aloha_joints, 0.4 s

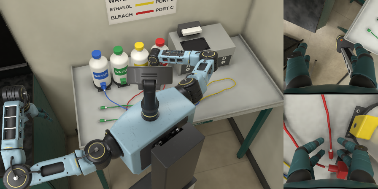R joints 55 69 -73 101 75 -77 45, 443 -349 38, 0 0 -100, 98 -22 0, 31, tips 19 -24 131, 19 24 131, -19 24 131, -19 -24 132. L joints 99 77 -74 108 -80 112 -57, 409 366 316, 0 0 -100, 0 -100 0, 112, tips 19 66 131, 19 -66 131, -19 -66 131, -19 66 131. Torso joints 769. Base. Camera -389 349 1325, 50 -35 -79, -62 -79 -4
[1.724, 1.336, -1.299, 1.881, -1.400, 1.958, -0.988, 1.00, 0.019, 0.066, 0.131, 0.019, -0.066, 0.131, -0.019, -0.066, 0.131, -0.019, 0.066, 0.131, 0.963, 1.201, -1.266, 1.763, 1.310, -1.351, 0.778, 0.28, 0.019, -0.024, 0.131, 0.019, 0.024, 0.131, -0.019, 0.024, 0.131, -0.019, -0.024, 0.132, 0.769, 0.000, 0.000, 0.000]

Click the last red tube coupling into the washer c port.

[1.724, 1.336, -1.299, 1.881, -1.400, 1.958, -0.988, 1.00, 0.019, 0.066, 0.131, 0.019, -0.066, 0.131, -0.019, -0.066, 0.131, -0.019, 0.066, 0.131, 0.930, 1.178, -1.282, 1.727, 1.282, -1.299, 0.765, 0.19, 0.019, -0.019, 0.131, 0.019, 0.019, 0.131, -0.019, 0.019, 0.131, -0.019, -0.018, 0.131, 0.769, 0.000, 0.000, 0.000]
